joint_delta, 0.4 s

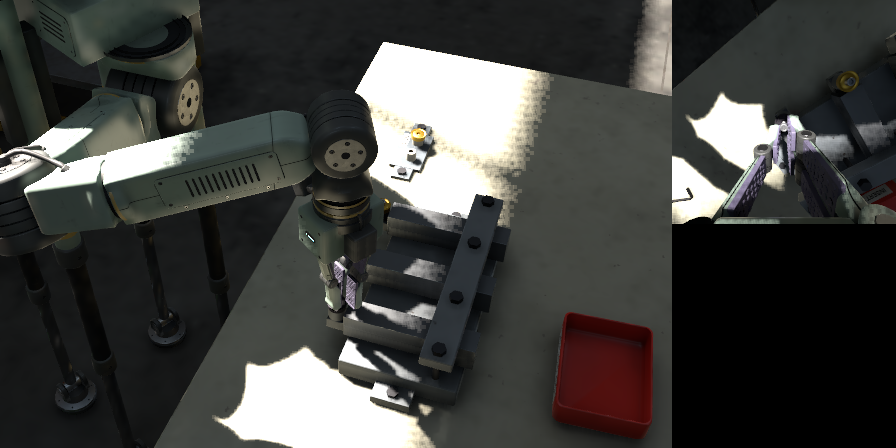R joints 65 104 -70 110 -69 103 -120, 651 -50 96, 0 0 -100, 17 99 0, 8. Torso joints 582. Base. Camera 1134 -553 895, -50 51 -70, 72 70 0

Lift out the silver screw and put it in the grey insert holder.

R499508506492508505498492 T501 B500500500
